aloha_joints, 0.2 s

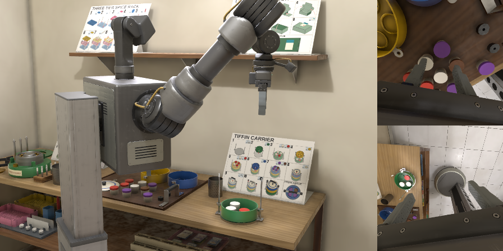R joints 151 34 -121 118 -74 46 -154, 413 -263 515, 0 0 -100, -64 -77 0, 110. L joints 94 78 -124 114 -61 -11 102, 344 505 108, 0 0 -100, -37 -93 0, 54. Torso joints 813. Camera -431 -1314 715, 47 86 -19, 88 -48 0
[1.636, 1.353, -2.171, 1.995, -1.067, -0.198, 1.780, 0.49, 2.642, 0.601, -2.114, 2.059, -1.296, 0.809, -2.684, 1.00, 0.813]

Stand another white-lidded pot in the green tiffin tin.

[1.595, 1.420, -2.177, 1.908, -1.012, -0.182, 1.630, 0.49, 2.640, 0.601, -2.115, 2.057, -1.297, 0.808, -2.686, 1.00, 0.813]
